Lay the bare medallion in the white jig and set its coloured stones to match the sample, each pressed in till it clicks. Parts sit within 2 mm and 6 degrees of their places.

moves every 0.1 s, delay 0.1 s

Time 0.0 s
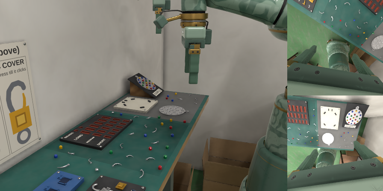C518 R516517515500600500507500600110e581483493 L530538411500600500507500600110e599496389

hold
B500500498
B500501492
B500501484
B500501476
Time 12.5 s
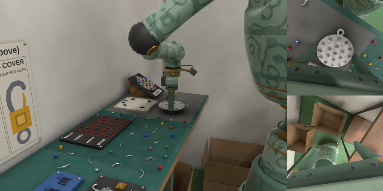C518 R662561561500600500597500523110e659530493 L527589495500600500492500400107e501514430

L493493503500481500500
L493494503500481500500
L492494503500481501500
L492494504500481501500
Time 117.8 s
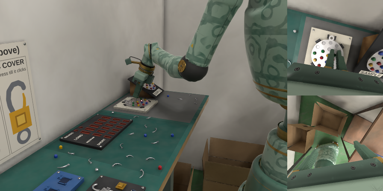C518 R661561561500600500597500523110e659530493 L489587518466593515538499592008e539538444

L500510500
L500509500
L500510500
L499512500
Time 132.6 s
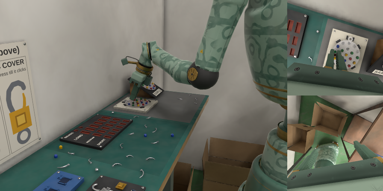C518 R661561561500600500597500523110e659530493 L486584506465593514536500593008e542540439

L496506523501503500500
L499504511
hold
hold
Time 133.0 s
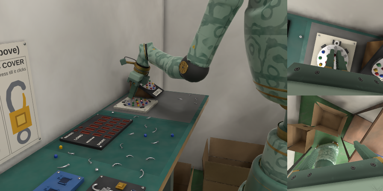C518 R661561561500600500597500523110e659530493 L484586515466593515539499592008e540539443

hold
hold
hold
L501500499
hold
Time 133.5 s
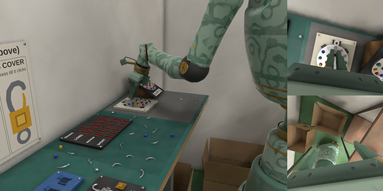C518 R661561561500600500597500523110e659530493 L484586514466593515539499592008e540539443

hold
L500500500
hold
L500502500
L500507500
L500510500
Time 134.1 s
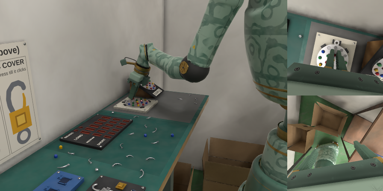C518 R661561561500600500597500523110e659530493 L484587514466593515538499592008e540539443

L500510501
L500510501
L499512500
L499511500499500500500
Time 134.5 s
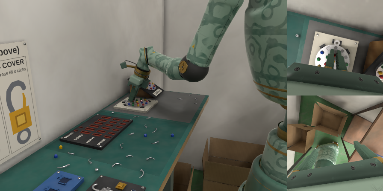C518 R662561560500600500597500523110e659530493 L484590515465592515538499592008e539539443

L500505499
L501502499
L501501499
hold
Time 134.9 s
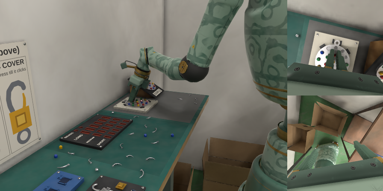C518 R661561561500600500597500523110e659530493 L484590515465593515538500592008e540539443

hold
hold
L500501499500500500510
L500501499500500500505
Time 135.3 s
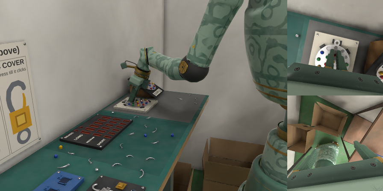C518 R661561561500600500597500523110e659530493 L484590515465592515538500592018e539539443

hold
hold
L500498500
L500491500
L502485493e501502493
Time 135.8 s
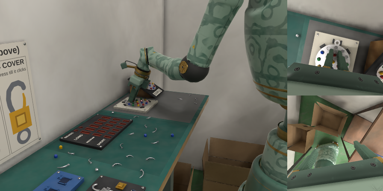C518 R661561561500600500597500523110e659530493 L484590515465593515538500592013e540539443

L504485480
L506488466
L508492455
L510495449
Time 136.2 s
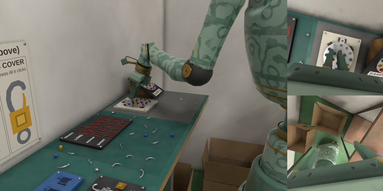C518 R661561561500600500597500523110e659530493 L486584504465592515539500592013e544542431

L510498447
L510499446e514499451
L510500446e514495450
L510500446e516491451
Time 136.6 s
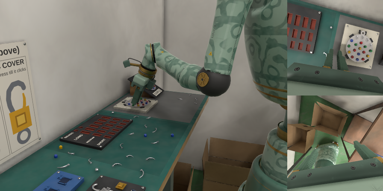C518 R661561561500600500597500523110e659530493 L491583482465592515539500592013e551542410

L510500446e517487451
L510500447
L510501447
L509504450
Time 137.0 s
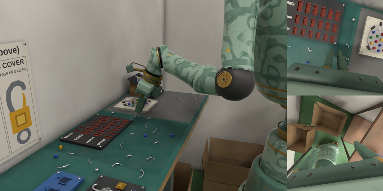C518 R661561561500600500597500523110e659530493 L495583459465592515539500592013e558535389

L508509455
L507513464
L505513474
L503510484
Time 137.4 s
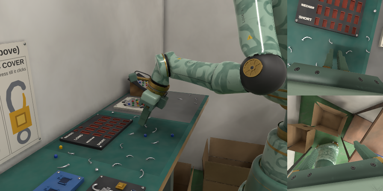C518 R662561560500600500597500523110e659530493 L498588441465592515539500592013e564527377

hold
hold
hold
hold
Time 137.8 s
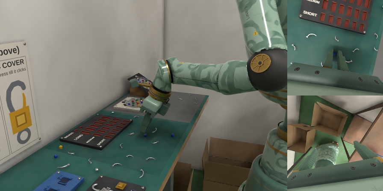C518 R661561561500600500597500523110e659530493 L498589438465592515539500592013e565526376

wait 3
L500504500500500500504
L500509500
L500511500
L500509500
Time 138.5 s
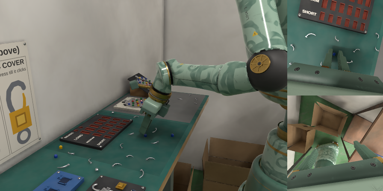C518 R661561561500600500597500523110e659530493 L498592439465592515539500592017e565527377

hold
hold
hold
L500500499500500500483
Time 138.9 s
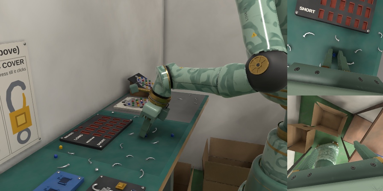C518 R661561561500600500597500523110e659530493 L498594439465592515539500592017e565527377

hold
L500500500
hold
L500496500
L500489500
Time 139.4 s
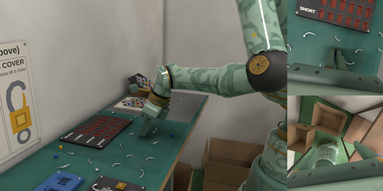C518 R661561561500600500597500523110e659530493 L498594439465592515539500592008e565527377

L500483506
L498481517
L496483530
L494486541
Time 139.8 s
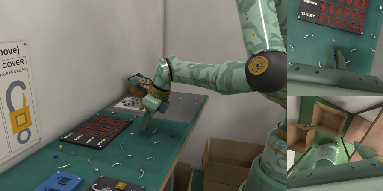C518 R662561560500600500597500523110e659530493 L498586443465592515539500592008e563530381

L494491548
L494496550e481521542
L493499551
L493499551
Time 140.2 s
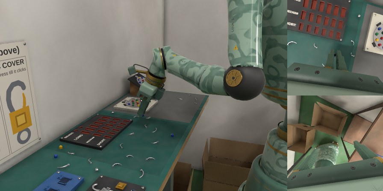C518 R661561561500600500597500523110e659530493 L495583464465592514539500592008e556539399

L494499551
L494499550
L494499550
L494499551e485501544
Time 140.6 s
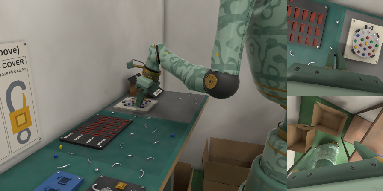C518 R661561561500600500597500523110e659530493 L492583486465593514538500592008e550543420

L494500551e484498543
L494500551e485495544
L495501548e487492541
L495503544
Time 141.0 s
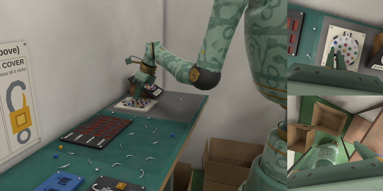C518 R661561561500600500597500523110e659530493 L490583508465593514538500592008e544541440

L496506536
L497507527
L498505516
L500502506
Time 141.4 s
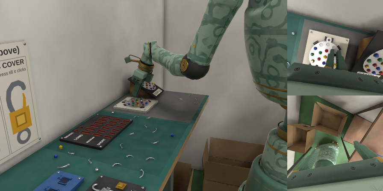C518 R661561561500600500597500523110e659530493 L488586523465593514538500592008e540537451

hold
hold
hold
hold
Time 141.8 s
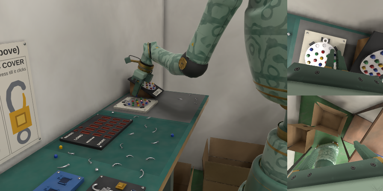C518 R661561561500600500597500523110e659530493 L488586524465592515538500592008e540537450

hold
L501500499
hold
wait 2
L500505500
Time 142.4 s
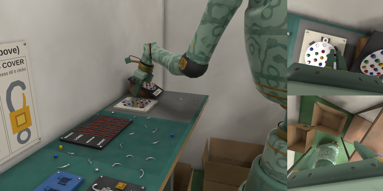C518 R661561561500600500597500523110e659530493 L488586523465593515538500592008e541537450

L500510500
L500510500
L500509500
L499510500
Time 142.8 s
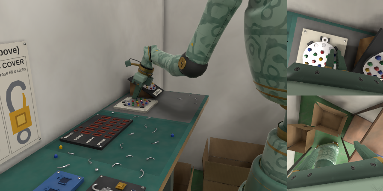C518 R662561561500600500597500523110e659530493 L488590524465592515538500592008e540537450

L499512499
L499508499500500499500
L500503499
L501501499
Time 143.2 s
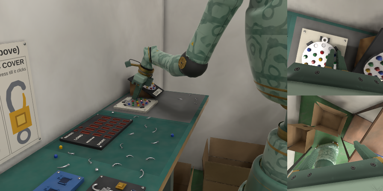C518 R662561561500600500597500523110e659530493 L488590524465592515538499592008e540537450

hold
hold
hold
L500501499500500499510
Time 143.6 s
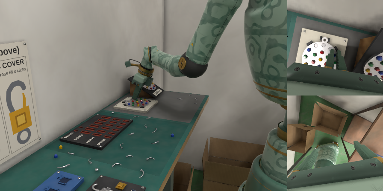C518 R661561561500600500597500523110e659530493 L488590524465592515538499592008e540537450

L500501499500500500505
L500501499
hold
L501500500
L501494500
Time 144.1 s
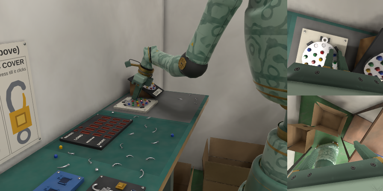C518 R661561561500600500597500523110e659530493 L488590523465592515538500592013e540537450

L501488498
L505485487500501499500
L510486473e510510475
L515489460500502500500e514512463
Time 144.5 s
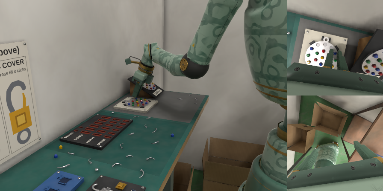C518 R661561561500600500597500523110e659530493 L490586520466593515539499592013e543539445

L518494453500503500500e519512455
L519497449499503500500e520509452
L520499448499502500500e520505450
L520500448499502500500e520500448
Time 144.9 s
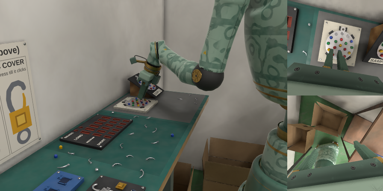C518 R661561561500600500597500523110e659530493 L497583500466593517543499590013e551543424

L520500448500503500500e519496447
L520500448500503500500e518491446
L520501448499503500500e518486445
L520500449499502500500e517480445
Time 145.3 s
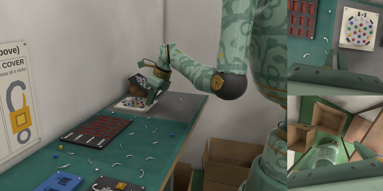C518 R661561561500600500597500523110e659530493 L506583477467592518547499588013e559540400

L520500449500502500500e517475445
L520500448500503500500
L519501449500503500500
L518506454500503500500
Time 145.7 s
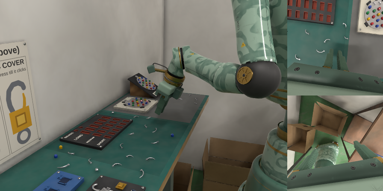C518 R661561561500600500597500523110e659530493 L515583455467592520551500586013e567527377

L516512460500503500500
L512514470
L508512480499502499500
L504507490
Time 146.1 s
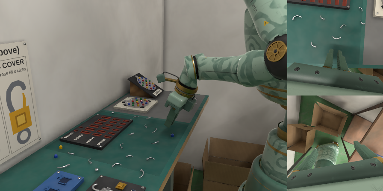C518 R662561561500600500597500523110e659530493 L521588440468592521553500585013e571516366

L501503496500500500500
hold
hold
hold
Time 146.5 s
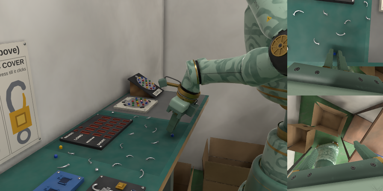C518 R661561561500600500597500523110e659530493 L521590438468593521554500584013e571515366

hold
L500499501
hold
L499500501
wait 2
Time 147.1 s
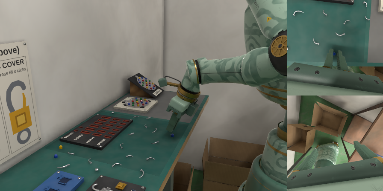C518 R661561561500600500597500523110e659530493 L521590439468593521554500584013e571515366

hold
L501504499500500500504
L501509499
L501511500
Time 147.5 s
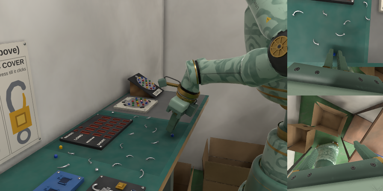C518 R661561561500600500597500523110e659530493 L521591439468593521554500584017e571516367

L500509500
L500504500
L500501500
hold
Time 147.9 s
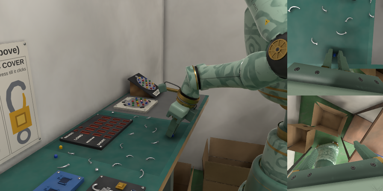C518 R661561561500600500597500523110e659530493 L521594439468593521554500584017e571517367

hold
L500500500500500500483
hold
hold
hold
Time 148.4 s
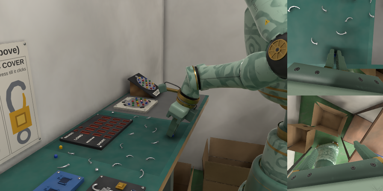C518 R661561561500600500597500523110e659530493 L521594439468593521554500584008e571517367

L500498500
L500492500
L499486501
L494482509
L489481519500499500500
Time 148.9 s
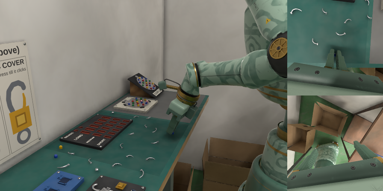C518 R662561561500600500597500523110e659530493 L521590439468593521554500584008e570517367

L482484530500498500500
L477488538500497500500e478532532
L475493542500497500500
L474497544500497500500
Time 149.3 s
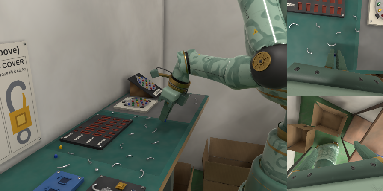C518 R662561561500600500597500523110e659530493 L512584453468593520551500586008e562529380

L474499544500497500500
L475500543500497500500
L475500543500497500500
L475499544500497500500
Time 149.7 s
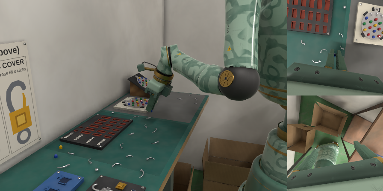C518 R661561561500600500597500523110e659530493 L501584472467593518547500588008e553540401

L475499544500498501500e476507546
L475500543500498501500e476503544
L474500542501497500500e477500544
L475500542501497500500e479497544
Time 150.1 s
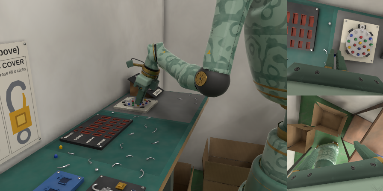C518 R661561561500600500597500523110e659530493 L490584491466593516544500590008e543542422

L477502540501497501500e480494541
L480505535500497501500
L485506527
L490506518501499500500
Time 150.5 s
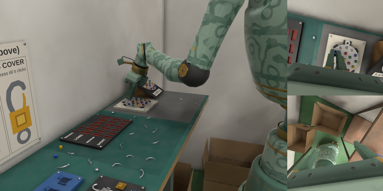C518 R661561561500600500597500523110e659530493 L481585508466593514539500592008e536538438

L494504509
hold
hold
hold
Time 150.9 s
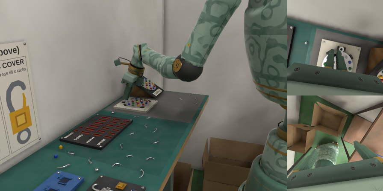C518 R661561561500600500597500523110e659530493 L478586511465593515539500592008e534538440

hold
hold
L501500499
hold
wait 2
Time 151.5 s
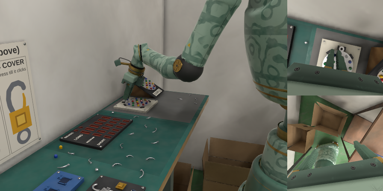C518 R661561561500600500597500523110e659530493 L479586511465593515539499592008e534538440

L501505499
L501510499
L500511499
L500509500
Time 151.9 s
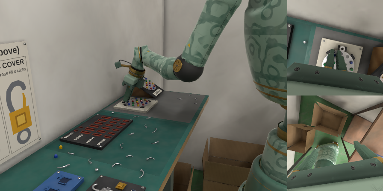C518 R661561561500600500597500523110e659530493 L479590511465593515539500592008e534538440

L499510500
L499512500
L499508499
L500503499
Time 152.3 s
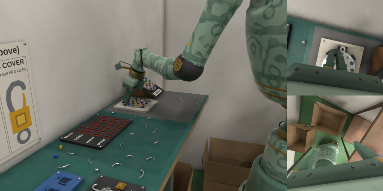C518 R662561560500600500597500523110e659530493 L479590511465592515539499592008e534538440

L501502499
hold
hold
hold
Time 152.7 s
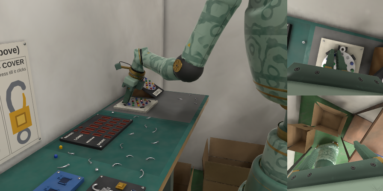C518 R662561561500600500597500523110e659530493 L479590511465592515539499592008e534538440

L500502499500500500510
L500502499500500500505
hold
hold
